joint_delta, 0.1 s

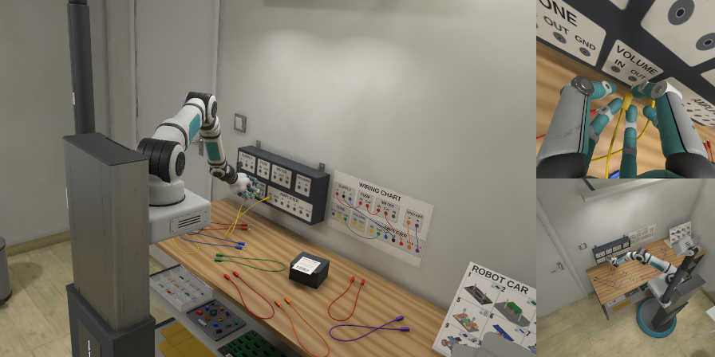R joints -35 69 74 82 -31 58, 759 337 933, 77 -9 -64, -31 -92 -24, 40, tips 0 -36 147, 27 -9 146, 22 30 147, 5 9 143, -6 -10 145. Torso joints 837. Base. Camera -549 -986 1688, 68 65 -34, 71 -70 9

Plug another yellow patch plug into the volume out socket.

R514505469601539389485t500500500i500500500m500500500r495487496l510514492 B500500500
